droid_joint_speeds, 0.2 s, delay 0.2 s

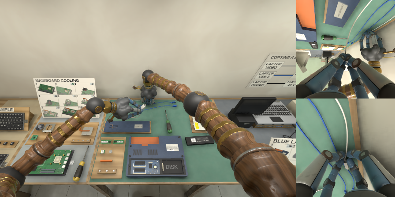R joints 1 66 -81 36 64 -72 94, 863 -3 22, 9 -2 -100, 54 -84 7, 13, tips 0 -15 179, 18 0 180, 0 18 180, -18 -3 180. L joints 70 46 -97 120 60 -55 -66, 641 59 189, 40 -68 -62, 48 73 -49, 0, tips 0 8 183, 11 0 184, 2 -10 184, -13 2 185. Torso joints 439. Base. Camera 115 2 863, 68 0 -73, 0 -100 0

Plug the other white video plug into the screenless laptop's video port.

[0.01, 0.00, 0.00, 0.02, 0.00, 0.00, 0.01, 1.00, 0.000, 0.021, -0.018, -0.031, 0.000, -0.025, -0.004, -0.034, -0.023, 0.031, -0.001, -0.024, 0.01, 0.00, 0.00, 0.01, 0.00, 0.00, 0.00, 1.00, 0.000, 0.000, 0.000, 0.000, 0.000, 0.000, 0.000, 0.000, 0.000, 0.000, 0.000, 0.000, 0.000, 0.000, 0.000, 0.00]
